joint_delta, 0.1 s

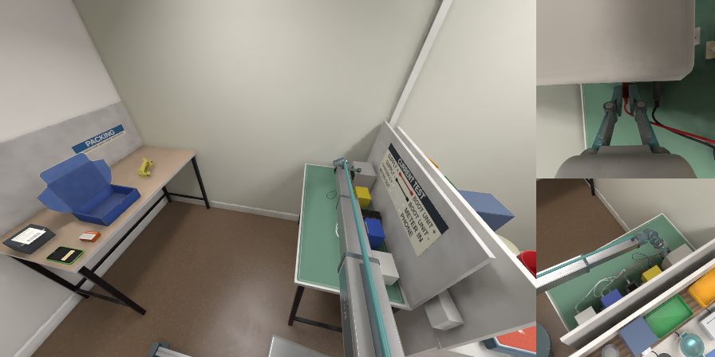R joints -2 83 290 288 -33 -56 107, 1188 -69 57, 48 -43 -76, -86 -7 -50, 10. Torso joints 676. Base. Camera 37 195 877, 74 23 -63, 29 -96 0

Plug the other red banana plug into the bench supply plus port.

R499500501501495496499512 B500500500
